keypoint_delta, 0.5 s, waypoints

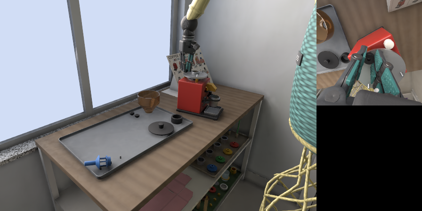R 159 300 1162, -1 100 0, 96 1 27, 20. Base. Camera 1327, 0 42 91, 100 -1 0

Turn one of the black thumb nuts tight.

R498495499496499544508499459 B500500500
